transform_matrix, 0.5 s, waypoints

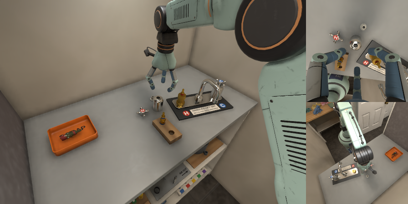R 521 -126 134, 0 -1 -100, -30 -95 1, 62, tips 0 -39 147, 34 19 147, -34 20 147. Base. Camera 122 237 490, 60 -48 -64, -59 -80 5
matrix: 0.954 -0.298 -0.001 0.521 -0.298 -0.954 -0.006 -0.126 0.000 0.006 -1.000 0.134; gripper: 0.062; thumb: 0.000 -0.039 0.147; index: 0.034 0.019 0.147; middle: -0.034 0.020 0.147
base: 0.000 0.000 0.000

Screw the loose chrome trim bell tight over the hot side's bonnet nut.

matrix: 0.983 -0.182 -0.001 0.525 -0.182 -0.983 -0.001 -0.117 -0.001 0.001 -1.000 0.114; gripper: 0.063; index: 0.034 0.020 0.147; middle: -0.035 0.020 0.147
